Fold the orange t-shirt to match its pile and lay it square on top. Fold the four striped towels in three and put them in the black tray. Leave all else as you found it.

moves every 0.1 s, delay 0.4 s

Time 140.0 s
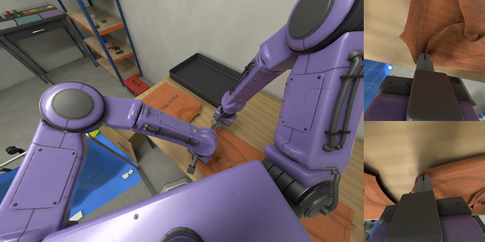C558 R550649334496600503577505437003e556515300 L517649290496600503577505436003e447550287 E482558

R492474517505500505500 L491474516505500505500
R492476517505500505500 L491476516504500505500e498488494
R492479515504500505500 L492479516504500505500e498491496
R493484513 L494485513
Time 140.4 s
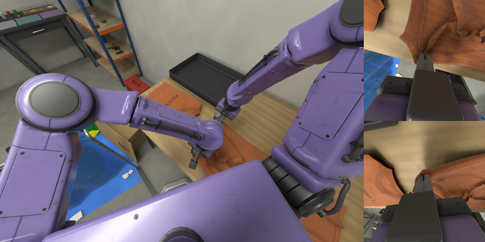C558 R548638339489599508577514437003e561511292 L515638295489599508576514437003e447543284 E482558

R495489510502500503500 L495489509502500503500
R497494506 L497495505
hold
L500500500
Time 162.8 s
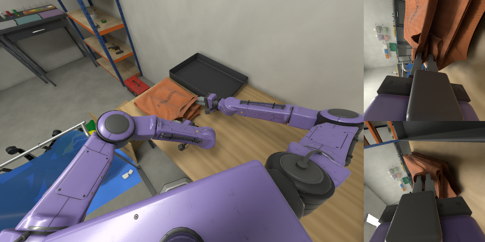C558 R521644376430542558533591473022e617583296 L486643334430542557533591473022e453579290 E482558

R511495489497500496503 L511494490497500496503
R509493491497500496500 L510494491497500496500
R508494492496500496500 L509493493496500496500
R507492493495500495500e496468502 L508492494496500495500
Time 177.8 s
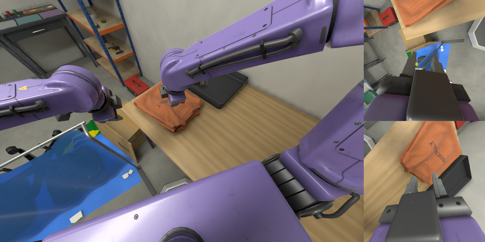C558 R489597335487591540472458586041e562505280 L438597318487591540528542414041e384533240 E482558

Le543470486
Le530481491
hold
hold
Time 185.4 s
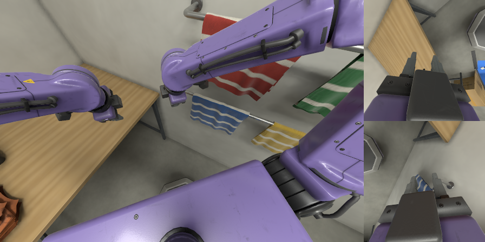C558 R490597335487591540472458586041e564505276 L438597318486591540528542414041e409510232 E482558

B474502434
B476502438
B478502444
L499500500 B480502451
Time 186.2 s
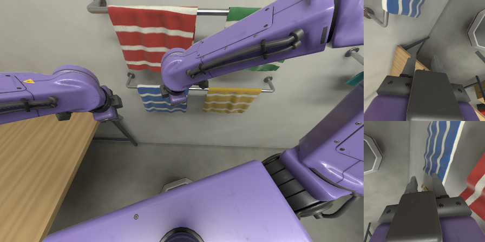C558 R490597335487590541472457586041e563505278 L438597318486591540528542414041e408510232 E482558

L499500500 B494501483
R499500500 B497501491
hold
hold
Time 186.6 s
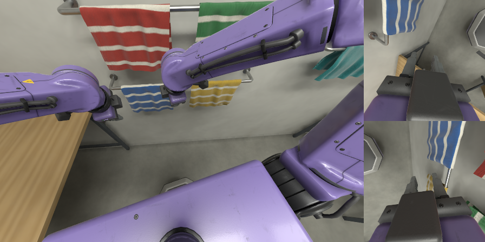C558 R490597335487590541472457586041e562505279 L438597318486591540528542414041e408510231 E482558

hold
L500500500
hold
hold
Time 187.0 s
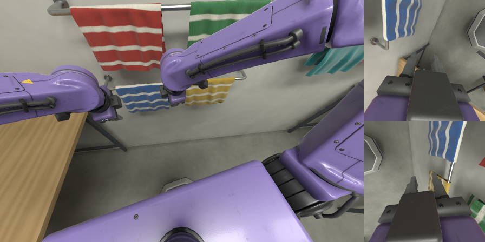C558 R489597335487590541472457586041e561505280 L438597318486591540528542414041e408510231 E482558

hold
B500500500
E503489
E511465
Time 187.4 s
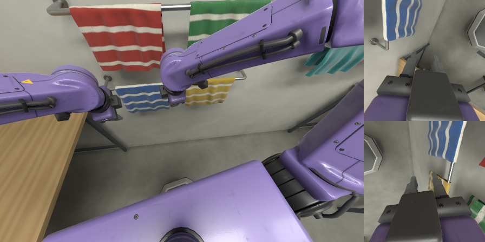C558 R489597335487591541472457586041e561505280 L438597318487591540528542414041e408510231 E482558

E522437
E528418
E528421
E519445
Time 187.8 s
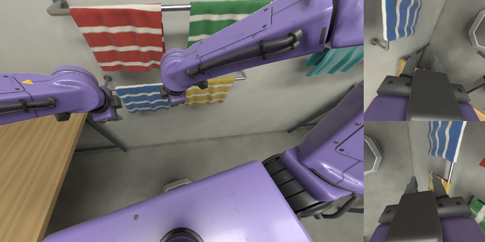C558 R490597335487591541472457586041e562505280 L438597318487591540528542414041e408510231 E482558

hold
hold
hold
hold
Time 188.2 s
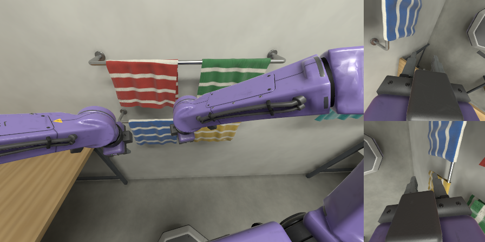C539 R501603332492591542482457589041e567512269 L448603321491591541518542411041e408516238 E489539

hold
hold
hold
R500501500 L500501500
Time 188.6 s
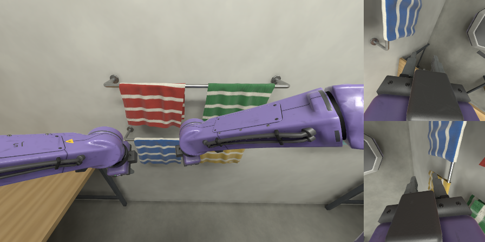C535 R503605331493591542484457589041e567513267 L450604322492591541516542411041e408517239 E490535

R500504500e500504500 L500504500e500504500
R500508500e500509500 L500508500e500509500
R500512500e501513500 L500512500e500513500
R500515500e501516500 L500515500e500516500
R500519500e500519500 L500519500e500519500
R500523500e499522500 L500523500e500522500
R500526500e499524500 L500526500e501524501
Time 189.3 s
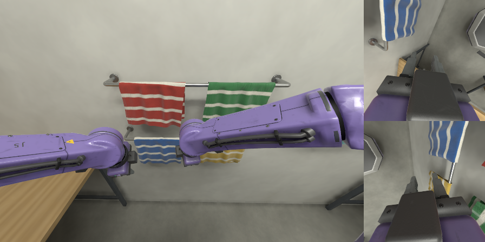C535 R503605331493591542484458589041e567513267 L450605322492591541516542411041e408517239 E490535

R500529500e498525501 L500529500e501524502
R500529500e498524501 L500529500e501524502
R500526500e499524500 L500526500e500524501
R500524500e500524500 L500524500e500524500
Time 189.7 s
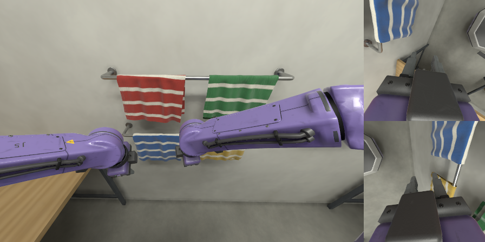C535 R503605331493590542484457589041e567512267 L450605322492591541516542411041e408516239 E490535

R500523500e500524500 L500524499e500524500
R500524500e500524500 L500524499e500524500
R500524500e500524500 L500524500e500524500
R500523500e501524499 L500523500e500524499
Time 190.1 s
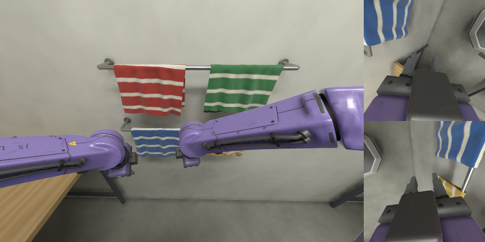C535 R503607331493591542484458589041e566513268 L450606322492591541516542411041e409517240 E490535

R500523500e501524499 L500523500e500524500
R500523500e501524500 L500523500e500524499
R500524499e500524500 L500524500e500524500
R500524500e500524500 L500524500e500524500
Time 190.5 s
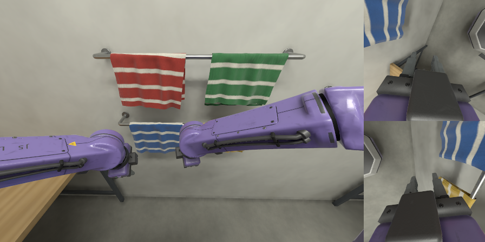C535 R503607331493591542484457589041e566512268 L450606322492591541516542411041e409516240 E490535

R500523500e500524500 L500523500e499524500
R500524500e500524500 L500524500e500524500
R500524500e500524500 L500524500e500524500
R500524500e500524500 L500524500e500524500
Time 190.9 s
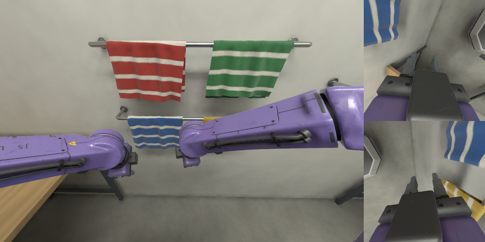C535 R503606331493591542484457589041e566512268 L450606322492591541516542411041e409516240 E490535

R500523500e501524500 L500523500e500524500
R500523500e501524500 L500523500e500524499
R500525500e500524500 L500524500e500524500
R500524500e500524500 L500524500e500524500
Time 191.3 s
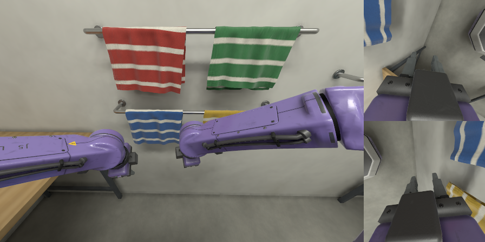C535 R503606331493591542484457589041e566512268 L450606322492591541516542411041e409516240 E490535

R500524499e500524499 L500523500e500524500
R500524500e500524499 L500524500e500524500
R500524500e500524500 L500524499e500524500
R500524500e500524500 L500525499e500524500
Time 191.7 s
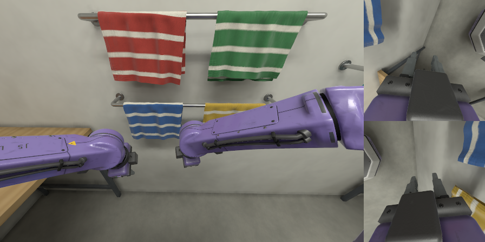C535 R503606331493591542484457589041e566513268 L450606322492591541516542411041e409517240 E490535

R500523500e501524500 L500523500e499524500
R500523500e501524500 L500523500e500524500
R500523500e500524500 L500523500e500524500
R500524500e500524500 L500524500e500524500
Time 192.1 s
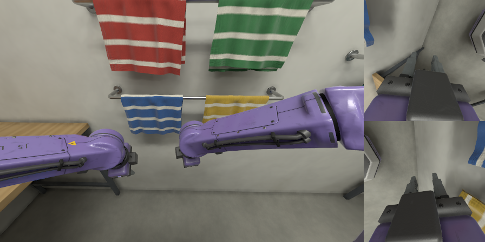C535 R503606331493590542484457589041e566512268 L450606322492591541516542411041e409516240 E490535

R500524500e500524499 L500524500e500524500
R500524500e500524500 L500524500e500524500
R500524500e500524500 L500524500e500524500
R500524500e500524500 L500524500e500524500
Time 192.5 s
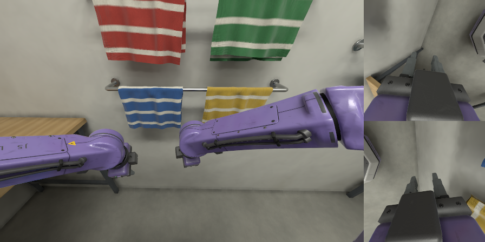C535 R503606331493591542484457589041e566512268 L450606322492591541516542411041e409516240 E490535

R500524500e500524500 L500524500e500524500
R500524500e501524500 L500524500e500524500
R500524499e500524500 L500524500e500524500
R500524499e501524500 L500523500e500524500
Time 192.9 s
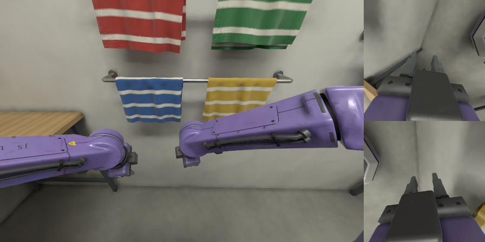C535 R503606331493590542484457589041e566513268 L450606322492591541516542411041e409517240 E490535

R500521500e502524499 L500521500e499524499
R500518500e503524498 L500518500e498524498
R500514500e503520498 L500514500e498520498
R500510500e502513499 L501510500e499514499
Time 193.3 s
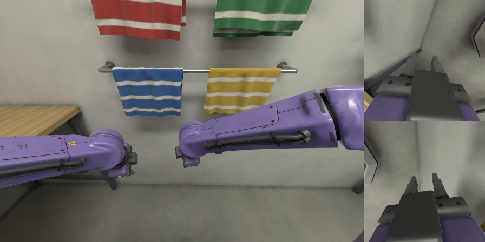C535 R503606331493591542484457589041e566512268 L450606322492591541516542411041e409516240 E490535

R500506500e501507500 L501506500e500507500
hold
hold
hold
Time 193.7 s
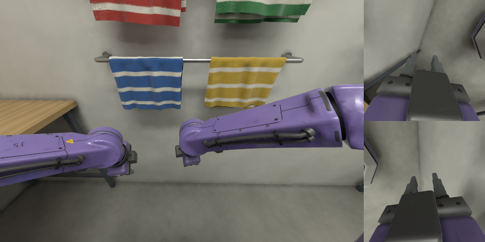C535 R503604331493591542484458589041e567513267 L450604322492591541516542411041e408517239 E490535

R499499501502500501500 L498499502502500500500
R497496503505500501500e499499497 L497497505505501500500e494502498
R494493505510499502500e499498495 L495493510510502501500e488505497
R491490508513499503497e499499496 L494490514513502501497e484507496
R489488510516499504500e500499497 L492488517517503501500e484508495
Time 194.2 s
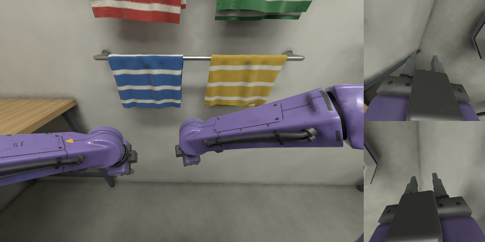C535 R503604331493590542484457589041e567513267 L450604322492591541516542411041e408517239 E490535

R488487510518499504500e499500499 L491487519519503502500e483509495
R487486511519499505500e497499499 L491486519520503502500e482510496
R487486511520499505500e493499498 L491486519520503502500e479513499
R487486511520499505500e490498498 L492486519521503501500e476517502
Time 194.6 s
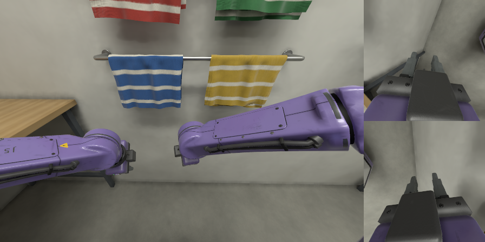C535 R501602333490585551484448584038e567512266 L448602325492586551514551415038e405519238 E490535

R489486511520499504500e490500501 L492487519521504501500e473522505
R489486511520499505500e492501507 L493487519521504502500e472526508
R490487511520499505500e493504513 L494487518520503502500e472530510
R491488511520499505500e494506518 L494487517520503502500
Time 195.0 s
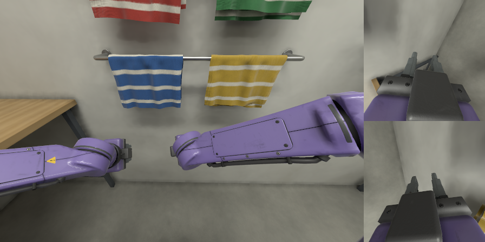C535 R497597337485570570487429569038e566512265 L445597332493571570510571430038e398523237 E490535

R493488511520499505500e495508522 L494487517521503502500
R494488511520498505500e495509524 L496487516521504502500
R495488511520498505497e495511526 L497488516521504502497
R497489512520499505497e495513527 L498489515521503501497
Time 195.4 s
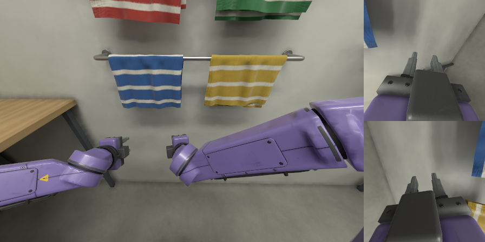C535 R493592341481549585491413548038e563513267 L442592339495550587505587450038e388532239 E490535

R498489511520499504500e493514528 L498489514521503501500
R500490511520500503500e488512522 L500490513521502501500e499513518
R500490511520500501500e482510516 L502492513520501500500e526479523
R500492509517500500500e481508511 L505496510516501500500e564442527
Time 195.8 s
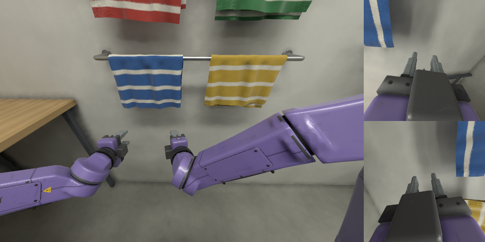C535 R490587346476522595497402522035e561517278 L440587346499522597501597478035e380543244 E490535

R501493507514500500500e484506508 L501492508514500500500e587430522
R502494506512500500500 L498490507513499500500e569456518
R500494506513500500500 L496490508513499500500e534489518
R499494509515500499500 L497492510515499500500e508511524
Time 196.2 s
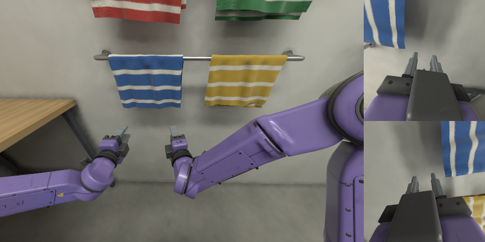C535 R490583350475496597500400496035e556521285 L441584351501497600501600503035e389537252 E490535

R500492510518500500500 L498492511518499500500e502519529
R501492511520500500500 L500492511520500500500e505522531
R500492511521500500500 L501492511521500500500e507523531
R500492511521500500500 L501492510521500499500e507525529
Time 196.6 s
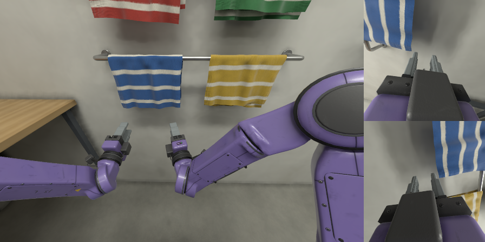C535 R490581353475480595500402479035e550524288 L440581354501480598500598520035e406528260 E490535

R500492510521500500500 L500492510521500499500e506526527
R501493510520500500500 L500493510521500500500e505527525
R500493510520501499500 L500493509520500500500e506527523
R500494509518500499500 L500494507518500500500e506524520
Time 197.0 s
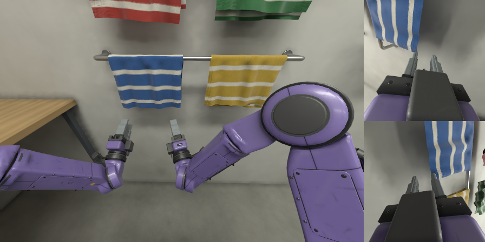C535 R490578356475460588500409458035e546529293 L440578358501459591500591541035e407534268 E490535

R501496508515500500500 L500495505515500500500e506520516
R501497506512500500500 L501496504512500500500e505516512
R500498504508500500500 L500498503508500500500e503512508
hold
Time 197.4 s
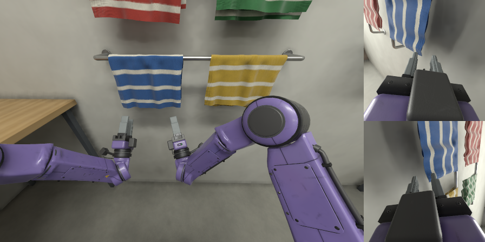C535 R490575360475438574500423436035e544538301 L440575361501436577501577564035e410544278 E490535

hold
hold
hold
hold
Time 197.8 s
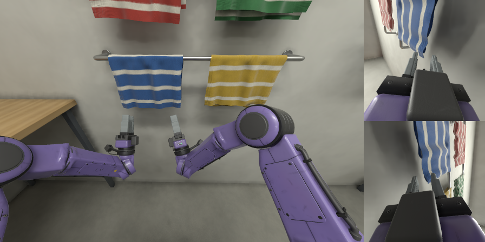C535 R490574363475427563499435424035e545545306 L440574363501424565501565576035e412550283 E490535

hold
R501498502 L500499502
R502496505 L500497504e508497501
R502493508 L500495507e512495502
R502491509 L500492509e514493501
R503488509501501500500 L500490510e514492501
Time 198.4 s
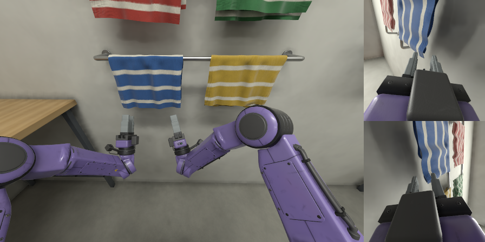C535 R490574363475426563500435424035e545545306 L440574363501424564501564576035e412551283 E490535

R503487509 L499488508e514491500
R502485506 L500486505e513488498
R501484502 L500485502e513487496
R500483500 L500484501e515485494
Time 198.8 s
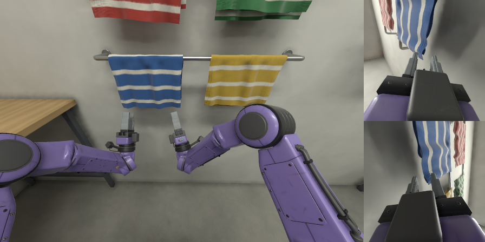C535 R490571366474426562500436423035e544543304 L440571366501423564501564577035e415549283 E490535

R500483500 L500482500e516484493
R500484499 L500483499e513485493
R500486498 L500486497
R500490497 L500490497
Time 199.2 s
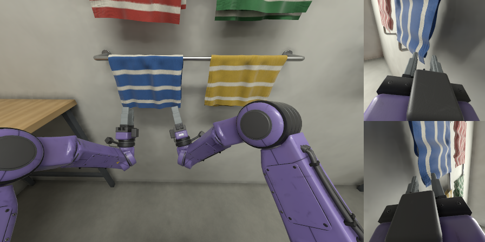C535 R491565368475426562499436423035e543538301 L440566368501423564501564577035e422543282 E490535

R500493497 L499493497
R500496497 L500496498
hold
hold
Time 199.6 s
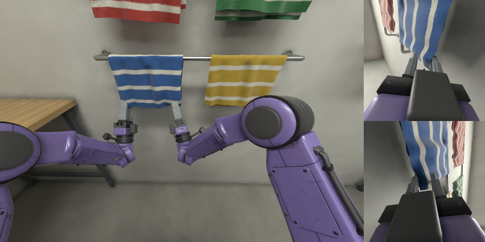C535 R491560367475426562499436423035e542535298 L440561367501423564501564577035e425539280 E490535

hold
hold
hold
hold
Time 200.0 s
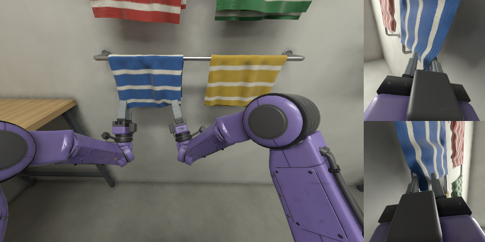C535 R491558366475426562499436423035e543533297 L440559367501424564501564576035e425537279 E490535

L500501500
hold
hold
R501500500
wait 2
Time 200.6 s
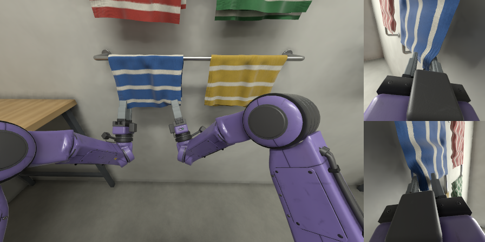C535 R491558366475426562499436423035e543533297 L440560367501424564501564576035e425537279 E490535

R500500500
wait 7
R500502500
R500504500
R500507501
R501509502499499500500
R501511503
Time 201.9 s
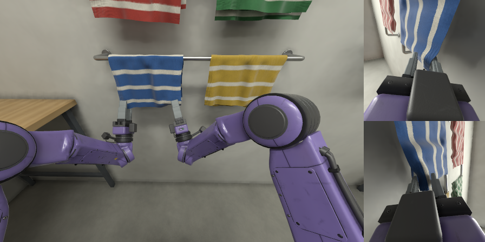C535 R491559366475426562499436423035e543533297 L440560367501424564501564576035e425538279 E490535

R501512503
R502512504
R502510505
R502507504
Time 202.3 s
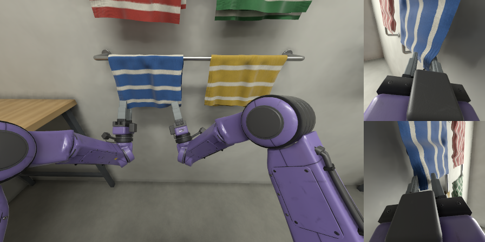C535 R491561367475426562499436423035e543535298 L440560367501424564501564576035e425538279 E490535

R501505503
hold
R501501501
hold
